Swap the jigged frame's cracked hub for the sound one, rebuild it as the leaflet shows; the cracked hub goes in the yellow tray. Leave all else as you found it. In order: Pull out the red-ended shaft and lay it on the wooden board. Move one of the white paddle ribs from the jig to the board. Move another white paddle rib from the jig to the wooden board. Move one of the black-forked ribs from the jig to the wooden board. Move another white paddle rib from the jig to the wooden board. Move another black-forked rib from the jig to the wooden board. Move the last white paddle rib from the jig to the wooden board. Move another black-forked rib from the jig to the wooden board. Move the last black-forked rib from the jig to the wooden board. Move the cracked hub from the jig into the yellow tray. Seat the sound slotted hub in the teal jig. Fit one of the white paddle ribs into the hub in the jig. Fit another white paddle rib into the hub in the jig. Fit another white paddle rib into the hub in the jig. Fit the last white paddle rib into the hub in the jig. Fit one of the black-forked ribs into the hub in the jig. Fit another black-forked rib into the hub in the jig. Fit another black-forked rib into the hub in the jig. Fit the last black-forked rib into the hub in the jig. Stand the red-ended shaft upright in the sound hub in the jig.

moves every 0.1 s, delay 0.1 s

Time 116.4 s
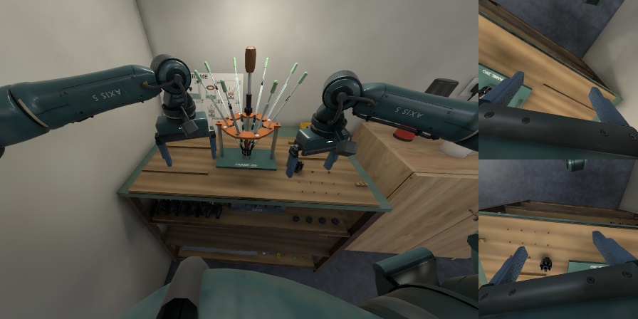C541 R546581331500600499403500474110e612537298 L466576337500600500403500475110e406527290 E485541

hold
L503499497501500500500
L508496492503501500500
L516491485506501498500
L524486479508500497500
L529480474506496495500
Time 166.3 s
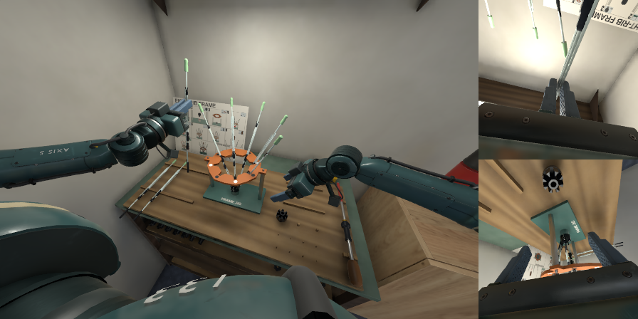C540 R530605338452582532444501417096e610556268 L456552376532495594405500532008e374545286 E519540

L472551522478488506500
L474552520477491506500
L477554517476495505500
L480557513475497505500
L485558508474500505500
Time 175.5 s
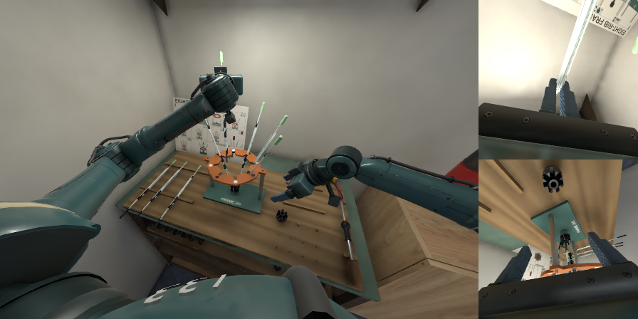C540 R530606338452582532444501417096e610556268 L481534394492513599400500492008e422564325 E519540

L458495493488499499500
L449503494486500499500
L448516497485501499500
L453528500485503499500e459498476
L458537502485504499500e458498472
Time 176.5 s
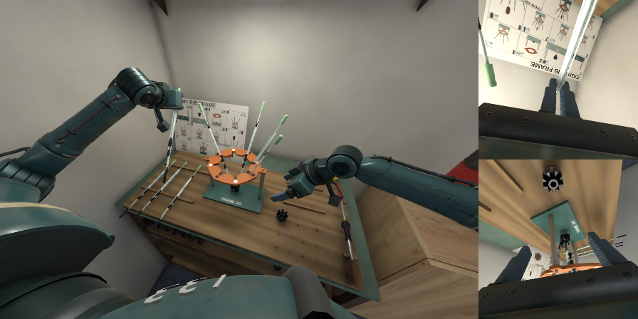C540 R530605338452582532444501417096e610555268 L438564394505560580400500506008e386560302 E519540

L477552505488507501500
L478553504487507502500
L479553503487506502500
L479553502487506502500
L481554501488507503500
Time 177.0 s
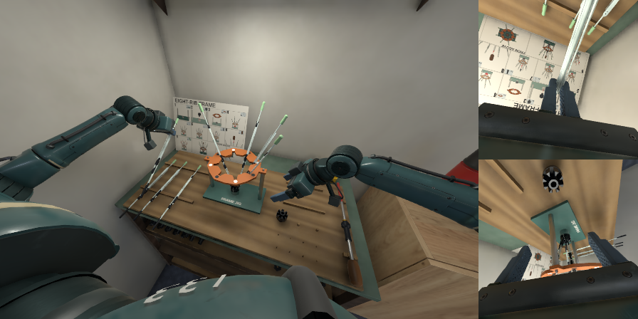C540 R530605338452582532444501417096e610555268 L426593396512577562402501518008e383561297 E519540

L481555501488507503500
L483553500488506503500
L484551498489505503500
L486546497491504503500
L489540496493503503500
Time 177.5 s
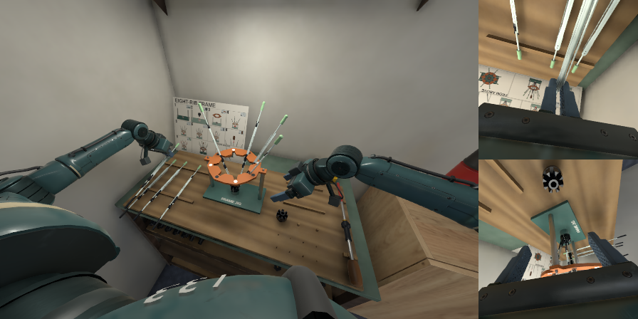C540 R530605338453582532444501417096e610555268 L417624395514590542405501530008e388568300 E519540

L492537497495503502500
L494536498497502501500
L496531499498501501500
L499525500
L500517500
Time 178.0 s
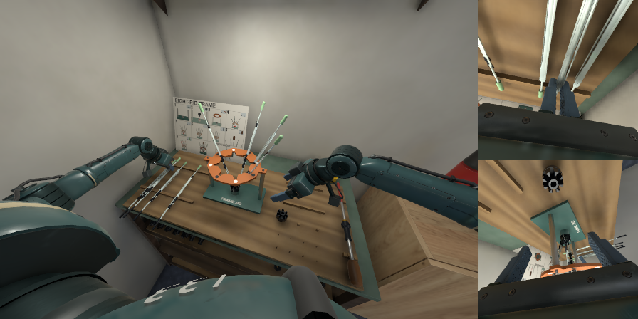C540 R530605338452582532444501417096e610555268 L415641394514592537405501533008e393575301 E519540

L500511500
L500505500
hold
hold
L500501500
L500502500
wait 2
L500502500500500500514
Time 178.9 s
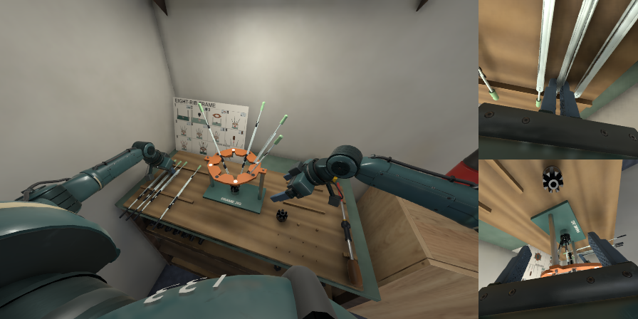C540 R530605338452582532444501417096e610555268 L415643394513592537405501532008e394576302 E519540

L500501500
hold
hold
hold
L500499500
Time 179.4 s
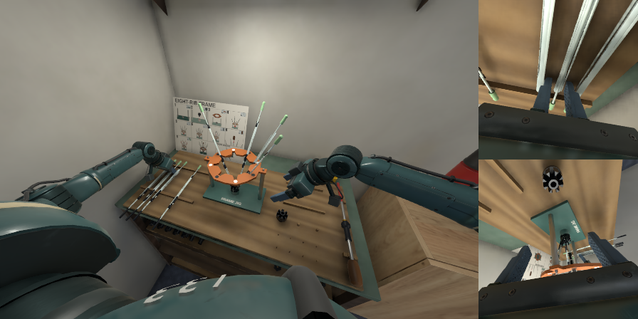C540 R530605338452582532444501417096e610555268 L415643394513592537405501533022e394576302 E519540

L499494498e495493498
L499488495
L501479490501500500500
L504473485502501499500
L510470482503503498500
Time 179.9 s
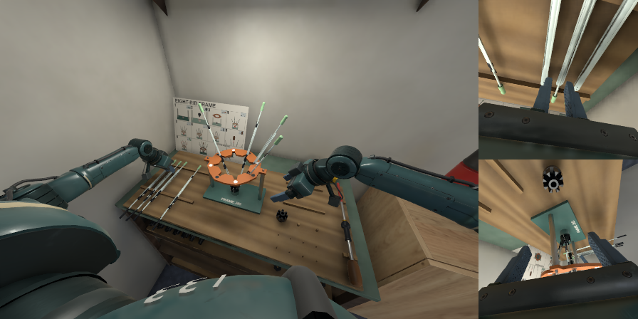C540 R530606338452582532444501417096e610556268 L415635390514591539406500533022e387571298 E519540

L519469480504504498500
L527467476506505498500
L533464473507506497500
L537463472508507496500
L538465473508507495514
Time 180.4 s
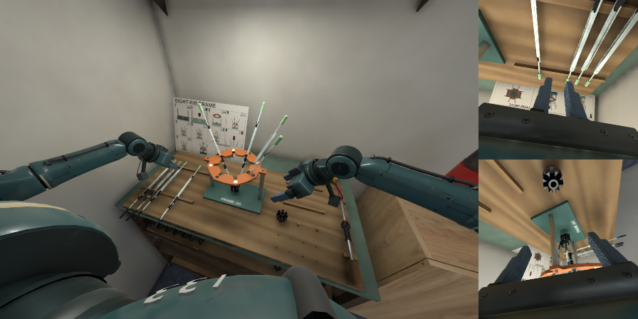C540 R530606338452582532444501417096e610556268 L430616377522585548409500542022e377556289 E519540

L540465475509507495500
L542465476510507494500
L544465478510507493500
L545466480511507493500
L547466484512506492500
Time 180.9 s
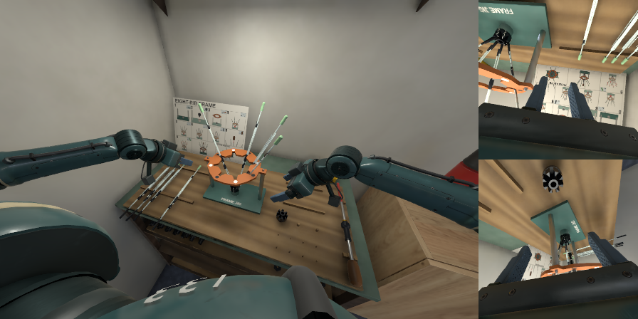C540 R530606338452582532444501417096e610556268 L453597365537572559415500553036e374546286 E519540

L550467488512506491500
L552471496513506491500
L553474504513506491500
L554477513513505490500e534554526
L553481519513504490500e540548526
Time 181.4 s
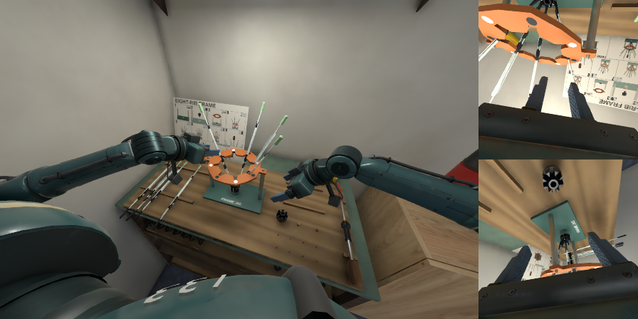C540 R530605338453582532444501417096e610555268 L481581364554548569421501561036e385569295 E519540

L551485523512504491500
L547489524510504491500
L539493523508503493500
L530497521506502495500
L520501516504501497500
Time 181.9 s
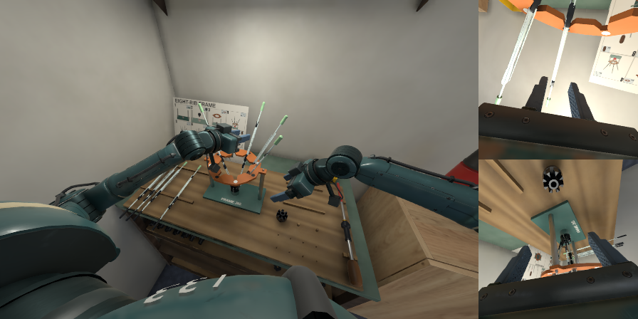C540 R530605338453582532444501417096e610556268 L506575377564527572425501566036e406585306 E519540

L511503512
L504503506
L501501502
hold
hold
L503502504
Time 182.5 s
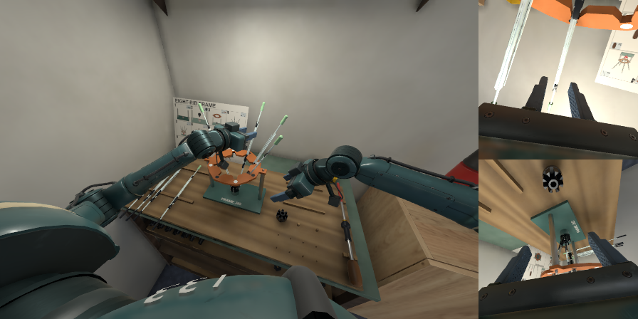C540 R530605338452582532444501417096e610556268 L508576379564526572425501566036e410586307 E519540

L506504508
L510505512500499500500
L511505514
L509504511
L506503506500500501464
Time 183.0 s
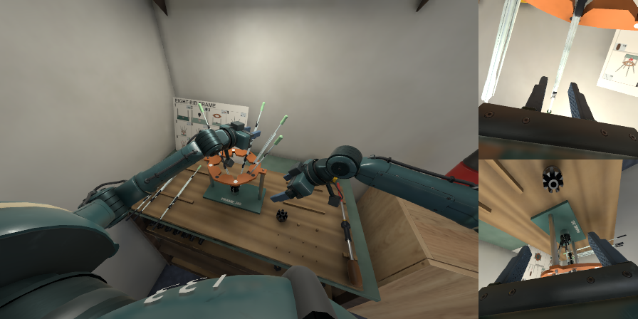C540 R530606338452582532444501417096e610556268 L513579385563526573425501566036e416588310 E519540

L503501503
L501500502
hold
hold
hold
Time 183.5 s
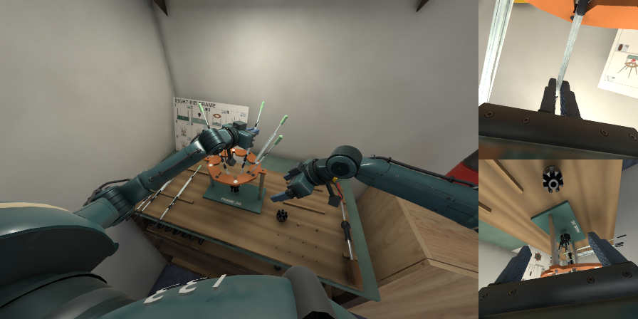C540 R530605338452582532444501417096e610556268 L514579386563527573425500566008e417588310 E519540

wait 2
L500499500
L501495501
L502488502
L502482502
L501477501
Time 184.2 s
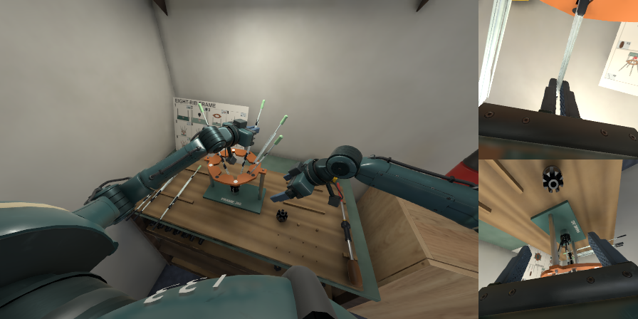C540 R530605338452582532444501417096e610556268 L514576387563527573424500566008e418586312 E519540

L500473500
L499469499
L498462498
L497456498500499500500e502478514
L493457497499497501500e502476514
